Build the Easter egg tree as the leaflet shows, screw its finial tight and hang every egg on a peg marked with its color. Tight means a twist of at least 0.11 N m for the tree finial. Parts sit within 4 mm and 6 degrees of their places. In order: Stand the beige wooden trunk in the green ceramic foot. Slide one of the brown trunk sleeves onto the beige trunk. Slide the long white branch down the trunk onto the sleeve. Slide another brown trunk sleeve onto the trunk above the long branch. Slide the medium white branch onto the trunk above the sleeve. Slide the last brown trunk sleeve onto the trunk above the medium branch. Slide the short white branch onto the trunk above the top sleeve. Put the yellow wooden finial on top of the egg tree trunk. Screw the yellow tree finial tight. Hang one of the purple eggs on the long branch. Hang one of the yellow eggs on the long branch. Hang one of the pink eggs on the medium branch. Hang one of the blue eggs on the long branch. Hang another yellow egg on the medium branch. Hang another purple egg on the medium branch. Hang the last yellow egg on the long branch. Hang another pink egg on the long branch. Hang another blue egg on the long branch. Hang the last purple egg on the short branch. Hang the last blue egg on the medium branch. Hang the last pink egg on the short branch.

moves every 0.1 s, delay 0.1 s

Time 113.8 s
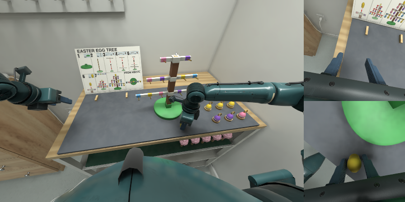C544 R539619327500600500536500593034e608547305 L397584333491582556599500516056e365548238

R500500500
R500498500
R500485500
R500470500500499500500
R500457499500498500500
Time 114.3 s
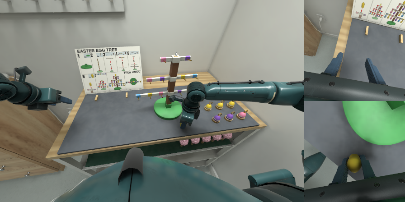C544 R539616327500600500536500593030e608546304 L397584333491582556599500516056e365548238

R499449498500497500500e503479497
R499447497500496500500e500476498
R499446497499495500500 Le500497501
R498447498499494499500
R497447499500494499500
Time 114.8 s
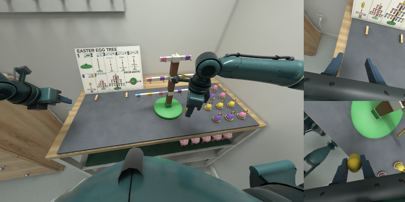C544 R538589326500600500530500595030e610534303 L397584333491582556599500515056e365547238

R496447501500494500500
R494447504500494500500
R490448509500494500500
R486450514500493500500e478474510
R482454521500493500500e473466508
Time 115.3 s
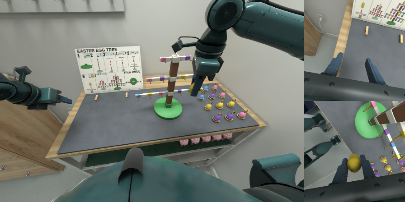C544 R535560328500600500519500598030e604524306 L397584334491582556599500516056e365547238

R480459526500493499500e470462505
R478462531500492500500e465463505
R479466534500491500500e464467503
R486472536501490500500e467475502
R493478535501488500500e471486504
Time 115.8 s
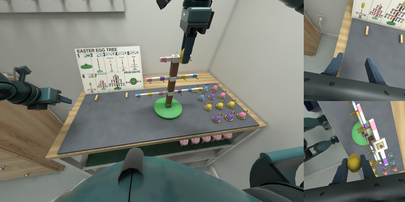C544 R524537343500600498503502600030e586505309 L397584334491582556599500516056e365547238

R500486531501488500500e478492504
R503495526501489500500e485495502
R499504517501492500500e491499503
R495510508501496500500e496503504
R496509503e499503502
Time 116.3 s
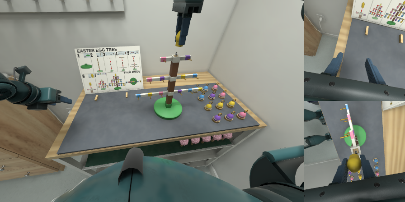C544 R522531357500600499483501599030e575500310 L397584333491582556599500516056e365547238

hold
hold
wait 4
R500501500
R500504500
R501505500
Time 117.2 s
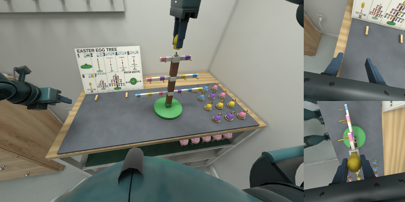C544 R521533358500600500483500598030e575500311 L397584333491582556599500516056e365547238

R501506500
R501506500
R500505500
R500505500
R500506500
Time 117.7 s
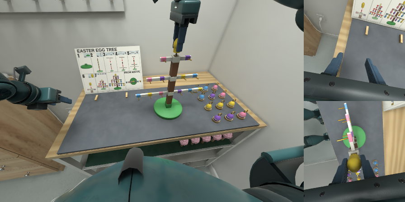C544 R522536358500600500483500599030e576502311 L397584333491582556599500516056e365547238

R500506500
R500505500
R500505500
R500505500
R500500500
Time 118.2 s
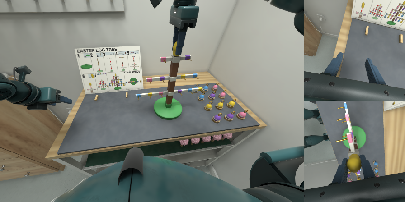C544 R522539358500600500483500598030e577503312 L397584334491582556599500516056e365547238

R500500501
hold
hold
hold
hold
R500500500500510501500
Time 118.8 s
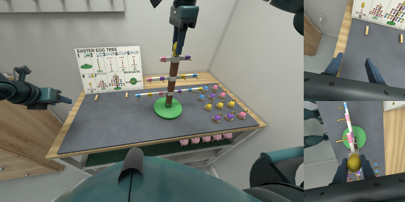C544 R522539358500600500483500598030e577503312 L397584333491582556599500516056e365547238

R500501500500528501500
R500502500500541500500
R500502500500545500500
R500502501500546500500
R500502501500546500500
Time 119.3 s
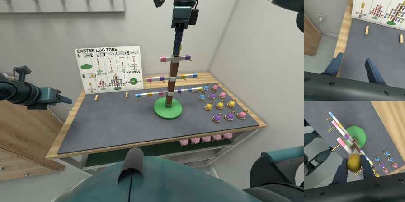C544 R522539358500600500536500593030e577502311 L397584334491582556599500516056e365547238

R500502500500545500500
R500502500500545500500
R500502500500546500500
R500502501501546500500
R500502501501546500500
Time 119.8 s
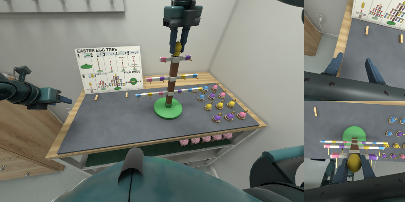C544 R522539358500600500594500534030e577500310 L397584334491582556599500516056e365547238

R500502500500546501500
R499502500500546501500
R499502500500546500500
R499502501500546500500
R500502501500546501500
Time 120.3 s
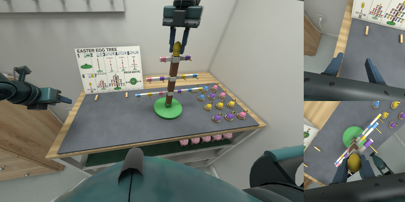C544 R522539358501600501587500450030e576498309 L397584334491582556599500516056e365547238

R500502501501545501500
R500502500501545500500
R500502500501546500500
R500502501500545500510
R499502501500532500500
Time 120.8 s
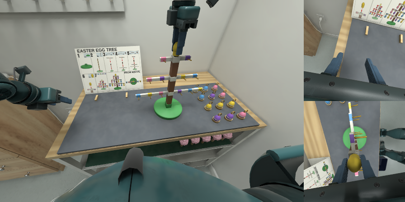C544 R522539358501600500518500402030e575496307 L397584334491582556599500516056e365547238

R499501501501514500500
R500499500
R501498499500499500500
R500498500500485500500
R499499500500467500500
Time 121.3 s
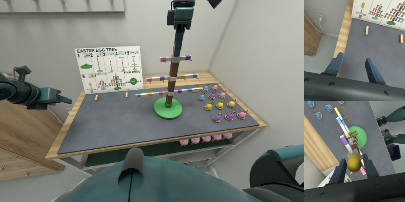C544 R522539358501600500489500401040e575495307 L397584333491582556599500516056e365547238

R500500500500456500500
R501500500499454500500
R500500500499454500500
R500500500500454500500
R500500500500455500500
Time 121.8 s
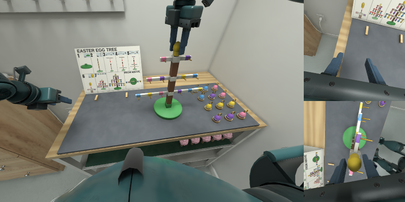C544 R522538358501600500561500421040e576500310 L397584333491582556599500516056e365547238

R500500500500454500500
R500501501500453499500
R500500500500453499500
R500500500499454500500
R500500500499454500500
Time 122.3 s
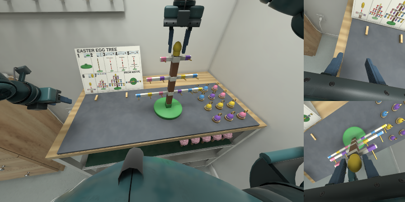C544 R522539358500600501600500496040e578505312 L397584333491582556599500516056e365547238

R500500500500455500500
R499500500500454500500
R500500500500454499500
R500501500500454499500
R500500500500454500500
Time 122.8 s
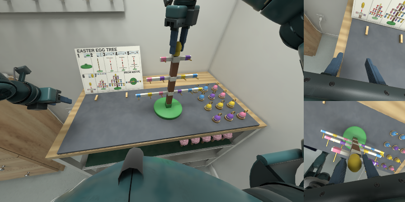C544 R522539358500600500567500574040e577509315 L397584333491582556599500516056e365547238

R500500500500453500500
R500500500500453500500
R500501500500454499500
R499500500500454499500
R500500500500453500500
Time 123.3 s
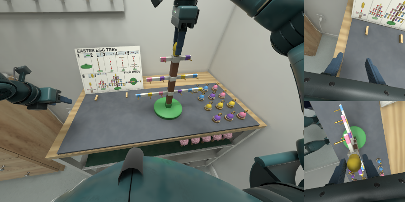C544 R522539358500600500487500599040e577513317 L397584333491582556599500516056e365547238

R500500500499454500500
R500500500500454499500
R500500500500454500500
R500500500500454500500
R500500500500454500500
